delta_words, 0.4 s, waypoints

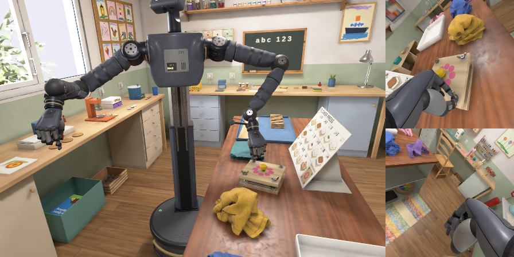R -502 335 805, -1 100 0, 6 0 -100, 0, tips 21 44 80, 17 48 125, 6 43 74, -10 40 66, -22 39 60. L 276 556 1075, 1 100 1, -16 0 99, 1, tips 15 -35 125, 16 -58 125, 6 -43 75, -10 -40 66, -21 -39 60. Base. Camera 629, -2 34 94, 100 5 0

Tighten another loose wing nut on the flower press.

R right 0t500500500i500500500m500500500r500499501l500500500 L right 0 cw 14 close 1t499495498i500504500m500500500r500500500l500500500 B500500500
